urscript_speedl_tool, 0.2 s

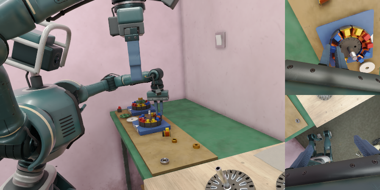R -19 55 469, 0 100 0, 3 0 -100, 110. L 55 369 1116, 0 100 0, -97 0 23, 14. Base. Camera 465, -2 23 97, 100 10 0

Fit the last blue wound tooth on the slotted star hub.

speedl(in_tool([0.000, 0.000, 0.000, 0.00, 0.00, 0.00]), a=5) # right
rq_move(0) # right
speedl(in_tool([0.000, 0.000, 0.023, 0.00, 0.00, 0.00]), a=5) # left
rq_move(255) # left
set_base([0.000, 0.000, 0.00])
